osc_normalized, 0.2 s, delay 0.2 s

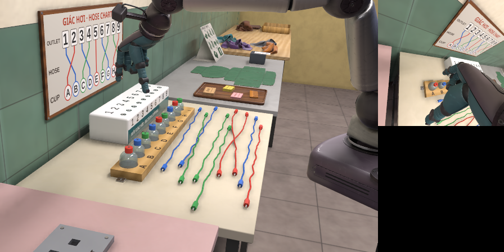R 442 497 324, 0 0 -100, 100 0 0, 71, tips 15 -12 123, 16 105 124, 6 44 79, -10 40 70, -22 39 66. Base. Camera -329 1003 566, 69 -63 -35, -65 -75 6

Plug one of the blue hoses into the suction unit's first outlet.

[0.000, 0.002, 0.039, 0.000, 0.000, 0.000, -0.14, 0.001, 0.075, 0.006, 0.000, -0.060, 0.005, 0.000, 0.000, 0.000, 0.000, 0.000, 0.000, 0.002, 0.001, -0.009, 0.000, 0.000, 0.000]
